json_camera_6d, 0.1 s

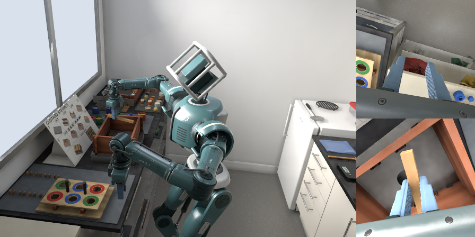R -387 -12 1879, -5 90 44, 38 -39 84, 15. L -207 271 1125, -6 89 44, -4 44 -90, 34. Base. Camera 1838, 6 -90 -44
{"right": {"position": [-0.387, -0.012, 1.879], "rotation": [-0.925, -0.211, 0.315, 0.376, -0.390, 0.841], "gripper": 0.015}, "left": {"position": [-0.207, 0.271, 1.125], "rotation": [0.997, 0.072, -0.006, -0.037, 0.440, -0.897], "gripper": 0.034}, "base": [0.000, 0.000, 0.000]}

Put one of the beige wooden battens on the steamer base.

{"right": {"position": [-0.387, -0.007, 1.881], "rotation": [-0.926, -0.211, 0.314, 0.374, -0.389, 0.842], "gripper": 0.000}, "left": {"position": [-0.207, 0.271, 1.125], "rotation": [0.997, 0.072, -0.006, -0.037, 0.440, -0.897], "gripper": 0.034}, "base": [0.000, 0.000, 0.000]}
